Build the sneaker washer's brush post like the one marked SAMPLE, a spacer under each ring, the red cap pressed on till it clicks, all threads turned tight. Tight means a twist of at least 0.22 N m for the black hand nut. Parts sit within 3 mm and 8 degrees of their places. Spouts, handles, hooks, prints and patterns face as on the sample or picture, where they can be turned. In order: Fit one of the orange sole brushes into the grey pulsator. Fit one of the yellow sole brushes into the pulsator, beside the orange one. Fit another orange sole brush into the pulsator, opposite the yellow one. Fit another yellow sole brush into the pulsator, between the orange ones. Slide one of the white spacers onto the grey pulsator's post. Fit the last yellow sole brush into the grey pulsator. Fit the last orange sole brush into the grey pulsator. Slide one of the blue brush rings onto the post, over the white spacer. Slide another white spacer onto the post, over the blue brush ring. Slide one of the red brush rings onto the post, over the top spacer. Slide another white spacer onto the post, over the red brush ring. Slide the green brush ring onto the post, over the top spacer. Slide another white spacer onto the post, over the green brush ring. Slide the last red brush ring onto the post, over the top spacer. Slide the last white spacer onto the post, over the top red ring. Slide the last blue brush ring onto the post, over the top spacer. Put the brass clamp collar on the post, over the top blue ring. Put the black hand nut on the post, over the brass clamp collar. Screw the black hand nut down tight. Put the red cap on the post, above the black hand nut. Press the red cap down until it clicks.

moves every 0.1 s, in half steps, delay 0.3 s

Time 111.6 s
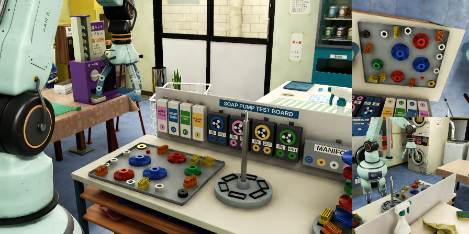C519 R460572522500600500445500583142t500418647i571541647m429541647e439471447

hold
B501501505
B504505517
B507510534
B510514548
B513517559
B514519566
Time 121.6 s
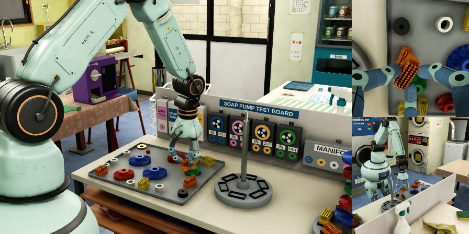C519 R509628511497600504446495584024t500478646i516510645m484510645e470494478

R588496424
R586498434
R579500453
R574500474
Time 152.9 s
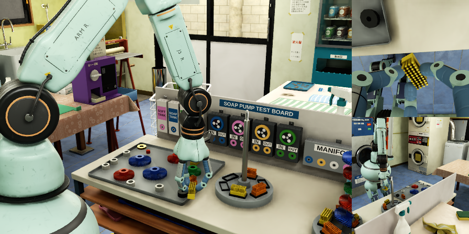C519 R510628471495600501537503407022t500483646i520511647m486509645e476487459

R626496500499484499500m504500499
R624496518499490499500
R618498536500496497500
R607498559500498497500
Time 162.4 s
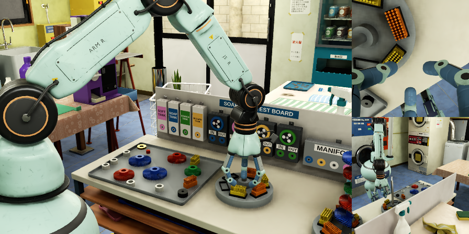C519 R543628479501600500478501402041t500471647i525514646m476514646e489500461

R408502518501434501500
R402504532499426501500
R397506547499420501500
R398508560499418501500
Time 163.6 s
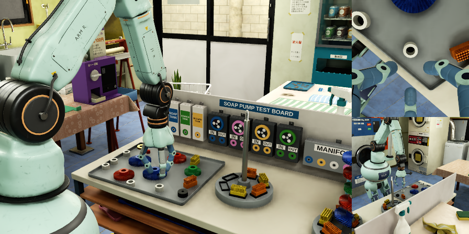C519 R483632506501600500597499474042t500471647i525514646m475514647e462488479

hold
hold
R500518500
R501534501
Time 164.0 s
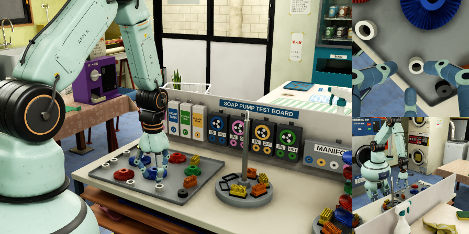C519 R481637509500600500598500482042t500471647i525514646m475514647e462493484

R501538501
R501532501
R500524500
R500518500500500500500
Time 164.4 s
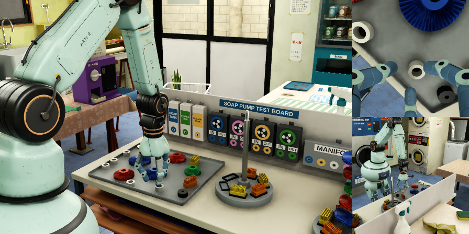C519 R481641509500600500598500481042t500471647i525514646m475514647e463496486

hold
R500502500
R500500500
hold
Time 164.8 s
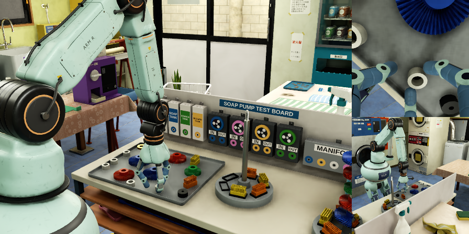C519 R481647509500600500598500481042t500471647i525514646m475514647e466500489

Rt500505500i496498500m504497500
hold
Rt500505500i496498500m504497500
Rt500505500i496498500m504498500
Ri496498500
Rt500502499i497498499m503499499
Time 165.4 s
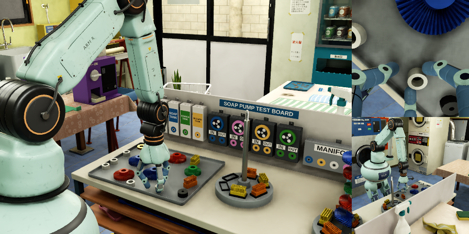C519 R481647509500600500598500481037t500474647i523513646m477513647e466501489

R500498500t500502498i495497497m505498497
R500486500
R500468500i496499498m505498498
R501448499500498500500
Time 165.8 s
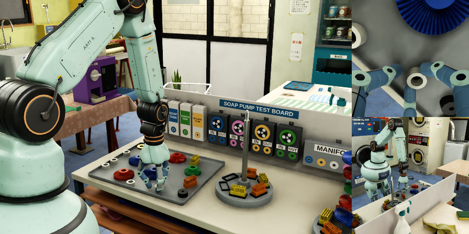C519 R481647509500600500598500481029t500480647i520511647m480511647e466501489

R507430499500496500500
R526412496500488500500
R548402494499482501500
R566404492499476501500
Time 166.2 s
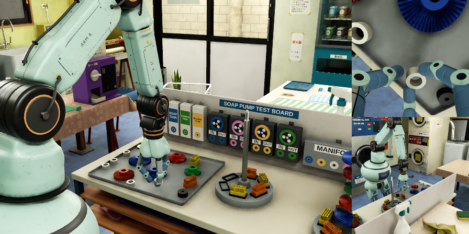C519 R482640509500600500598500482026t500481645i520510646m481509646e463495486

R576408491500472500500
R580408490500470500500
R578410489500468500500
R580412490499466499500
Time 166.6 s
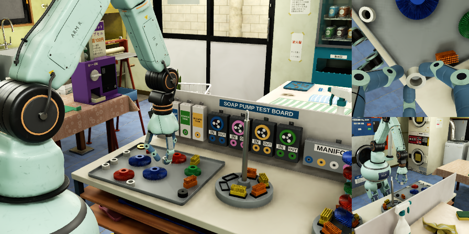C519 R491620508500600500600500495026t500481645i520510646m481509646e459483474

R581414491499466499500
R584414492500468500500
R585414490500468500500
R587420489499470499500
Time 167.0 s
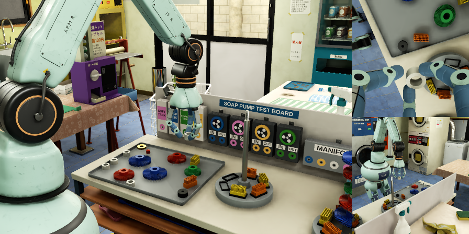C519 R506602505500600501599500516026t500481645i520510646m481509646e458478464

R588426490499472499500
R590438489500478500500
R585450490500482500500
R568472492500488500500
